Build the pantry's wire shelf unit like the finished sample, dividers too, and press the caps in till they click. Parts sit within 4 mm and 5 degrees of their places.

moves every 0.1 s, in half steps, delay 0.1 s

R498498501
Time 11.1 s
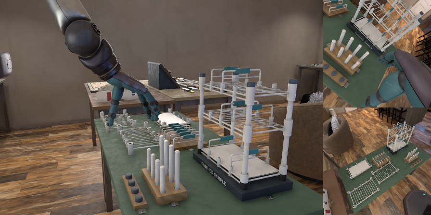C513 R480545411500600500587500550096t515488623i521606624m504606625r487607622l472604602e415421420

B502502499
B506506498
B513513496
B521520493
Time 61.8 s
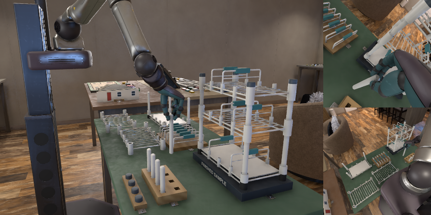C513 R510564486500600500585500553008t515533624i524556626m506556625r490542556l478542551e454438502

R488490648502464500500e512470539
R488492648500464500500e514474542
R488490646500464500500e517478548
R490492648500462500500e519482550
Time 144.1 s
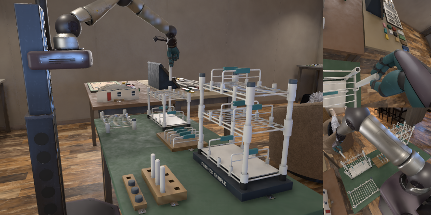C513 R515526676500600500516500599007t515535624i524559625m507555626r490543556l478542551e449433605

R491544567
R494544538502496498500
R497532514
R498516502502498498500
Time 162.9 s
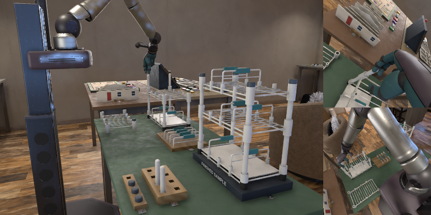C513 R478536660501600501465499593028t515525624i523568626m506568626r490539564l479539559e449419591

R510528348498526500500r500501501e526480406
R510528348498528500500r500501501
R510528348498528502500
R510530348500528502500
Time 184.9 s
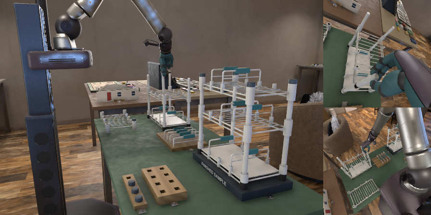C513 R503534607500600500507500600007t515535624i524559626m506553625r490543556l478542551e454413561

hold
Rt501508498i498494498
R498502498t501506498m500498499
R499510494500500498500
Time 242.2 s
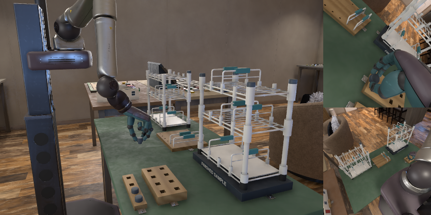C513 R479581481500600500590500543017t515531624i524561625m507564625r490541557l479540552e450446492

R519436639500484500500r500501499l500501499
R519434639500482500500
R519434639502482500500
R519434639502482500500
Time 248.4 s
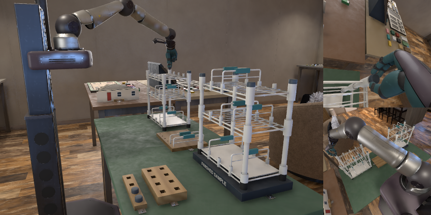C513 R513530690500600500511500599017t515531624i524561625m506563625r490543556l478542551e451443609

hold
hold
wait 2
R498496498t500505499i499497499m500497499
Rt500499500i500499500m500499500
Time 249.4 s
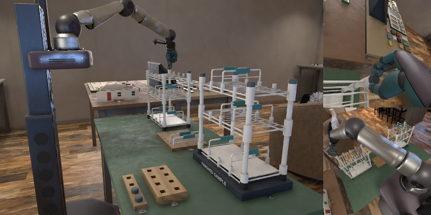C513 R513530690500600500511500599022t515528624i524563626m506565625r490543556l478542551e451444609

R497434492500502500500i500505500r500499503l500499504
R498414486500504500500t500499500r500499506l501498504
R500396460500508500500l501499504
R502398430500510500500r500499505l501499504
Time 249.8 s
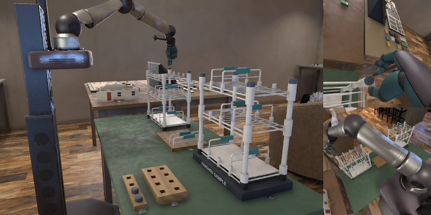C513 R513522689500600500512500599037t515521624i524572626m506572625r490541561l478540555e449439608

R503426394500512500500r500500502e480404440
R504460370500514500500r500500502e488410428
R503500358500514500500e496426425
R504524354500516500500e502442428
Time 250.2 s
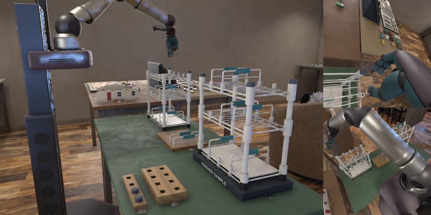C513 R514510676500600500518500598036t515521625i524572626m506572625r490540565l479539559e446424600

R503540356498516500500m501500500e507456430
R503546356498516502500
R503550356500516502500
R503550356500516500500
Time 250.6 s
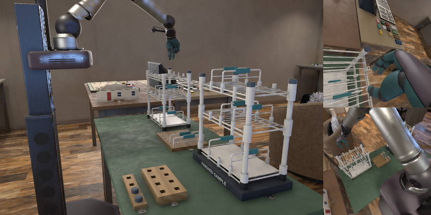C513 R515514654500600500526500596036t515521625i524572626m507572625r490540566l479539559e446415588

R503552356500518500500
R505550356500518500500e524488426
R503552356500518500500e526494422
R503552356500518500500e527498418
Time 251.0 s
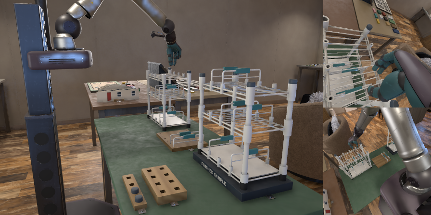C513 R516523631500600500535500594036t515521625i524572626m507572625r490540566l479539559e449412577

R501552355500520500500e525504418
R499552355500520500500e525506418
R499550355498520500500e523510416
R497552357498520500500
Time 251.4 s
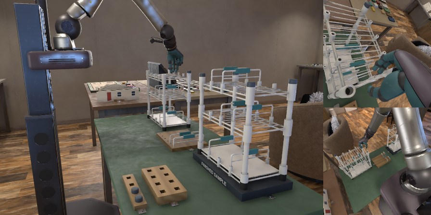C513 R517531609500600500545499589036t515521625i524572626m507572625r490540566l479539559e453412564

R495552357500520500500
R491552358500520500500
R489552356500520500500
R487552358500520500500e514526411
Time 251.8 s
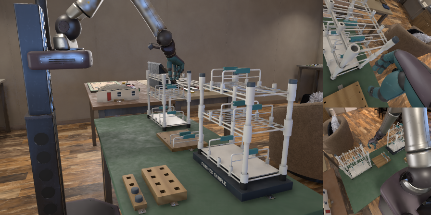C513 R516540586500600500555500584036t515521625i524572626m507572625r490540566l479539559e456414550

R483554357500520500500e512530409
R483552359500520500500e508532410
R479552359500522500500e503534414
R477552361500522500500e501534416
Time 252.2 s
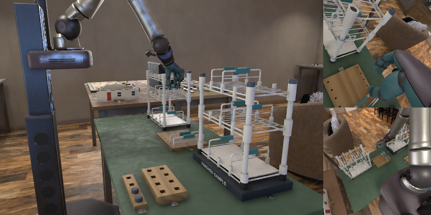C513 R514548564500600500564500577036t515521625i524572626m507572625r490540566l479539559e458419536

R475552361500522500500e499538417
R473552360500520500500e497540419
R471552360500520500500e494542423
R469552362498520500500e492544425
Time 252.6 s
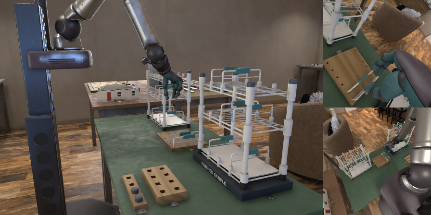C513 R511556542500600500572499569036t515521625i524572626m507572625r490540566l479539559e458424523

R467552362498520500500e490544426
R464552363498520500500e488546428
R460552365500520500500e485550430
R458552365500520500500e481552430
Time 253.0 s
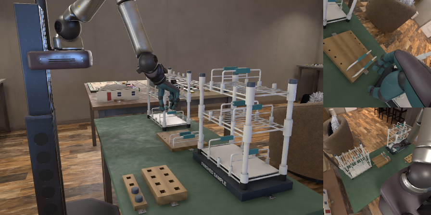C513 R506565520500600500579500561036t515521625i524572626m507572625r490540566l479539559e457431511

R456552367500520500500
R454552366500518500500
R452552366500518500500
R450550368500518500500
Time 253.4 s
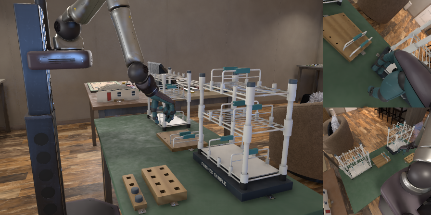C513 R500573498500600500586500552036t515521625i524572626m507572625r490540566l479539559e454439500

R450550368498518500500e470562440
R450550368498518500500e468564442
R450552368498516500500e466570444
R450550368500516500500
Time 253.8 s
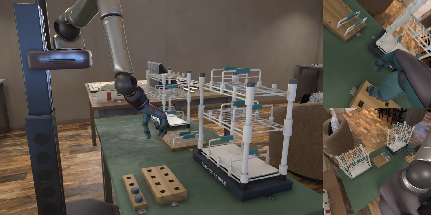C513 R493582477500600500590500543036t515521625i524572626m507572625r490540566l479539559e450449491

R450552370500514500500
R450550370500514500500
R450554370498514500500
R453558376498514500500
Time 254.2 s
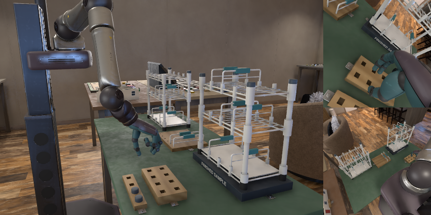C513 R485590456500600501593500536036t515521625i524572626m507572625r490540566l479539559e445462483

R461568395498512498500
R468574420498510500500
R481570452
R490558477498504500500
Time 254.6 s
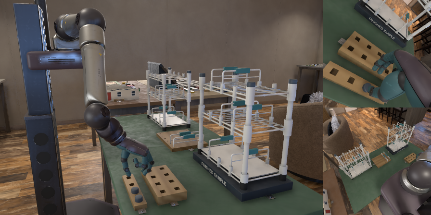C513 R479600438500600500596500529036t515521625i524572626m507572625r490540566l479539559e439479478

R497538494
hold
hold
hold
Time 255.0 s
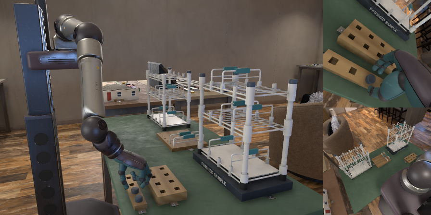C513 R477608435500600500596500528036t515521625i524572626m507572625r490540566l479539559e437489478

hold
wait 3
R499498506
hold
hold
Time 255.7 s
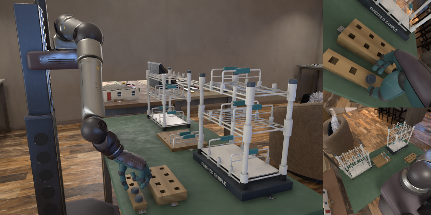C513 R477608435500600500596500528036t515521625i524572626m507572625r490540566l479539559e437489478

hold
hold
R500506502t500506500i500494500m500495500
R500514502e490516499
R500516502t500505500i499494500m500495500
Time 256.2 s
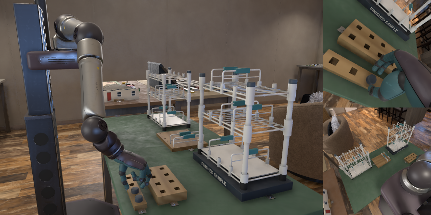C513 R478609436500600500596500528030t515524625i524569626m507570625r490540566l479539559e437488478

R500514502t500505500i499494500m500495500
R500508502t500505500i500494500m500495500
R498506502t500505500i500494500m500495500
Rt500500499i500499500m500497500
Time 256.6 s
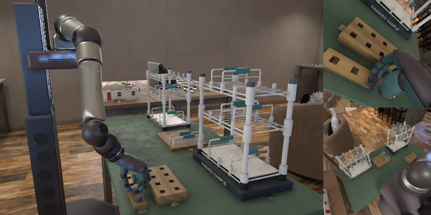C513 R478611436500600500596500528019t515529625i524563626m507564625r490540566l479539559e436491478

Rt501505498i499497499m499498499r500500499
Rt501510497i499495498m499497498r500500497l500501498
R498498502t501514497i499494498m500496498l501500497
R500484502t501513497r500500497l501500497
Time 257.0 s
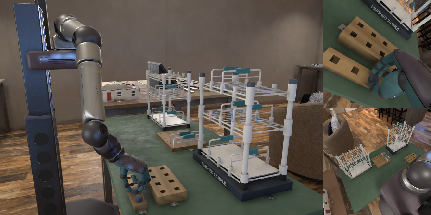C513 R478611436500600500596500528018t515530624i524561626m506563625r490540564l479539558e435491478

R499468506t501512497r500500497l501500498
R499448524500496500500m500495498r500500497l500500498
R499434548500490500500r500500497l500500498
R499432584500484500500
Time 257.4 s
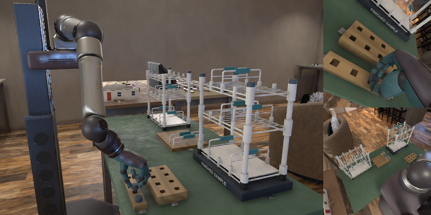C513 R477606437500600500596500528017t515530624i524562626m507563625r490540561l479539555e437487477

R500436613502480500500r500501497l500501498
R500442633502478500500e524394519
R497446640502476500500e520400522
R497448642500476500500r499501498l500501499e516408524
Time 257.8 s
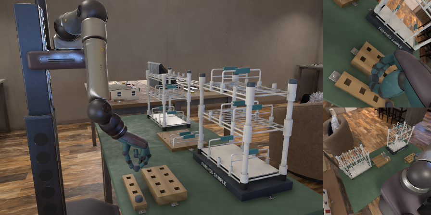C513 R478597454500600500592500538017t515530624i524562626m507563625r491541558l479540553e441470479

R497450644500474500500e519416530
R499450645502472500500e518420534
R499450645502472500500r500502499l500501499
R499450645502470500500
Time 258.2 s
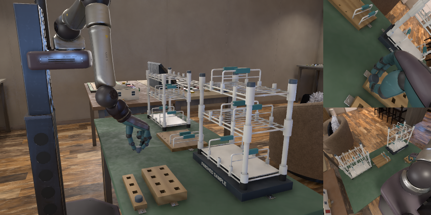C513 R477589476500600499586500551017t515530624i524562626m507563625r490542556l478541552e444455484

R497450644500470500500
R497450644500470500500e519438544
R497450642500470500500e517442544
R497450642502468500500e517446546
